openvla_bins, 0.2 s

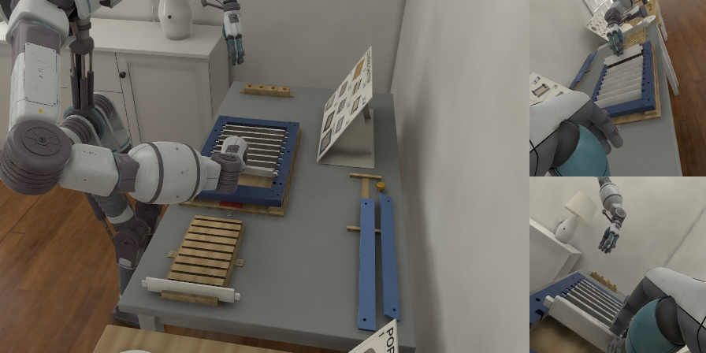R -84 -33 1469, 11 38 92, 15 -92 36, 0, tips 21 47 153, 29 67 154, 5 67 154. L -124 -468 1895, 0 81 59, -31 -56 77, 50, tips 22 -23 153, 29 -93 155, 6 -93 154. Base. Camera 1736, 0 -81 -59

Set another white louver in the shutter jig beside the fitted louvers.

127 129 132 132 122 121 0 128 128 128 128 128 128 128 128 128 128 128 128 128 128 128 107 128 128 128 128 128 128 128 128 128 128 128 128
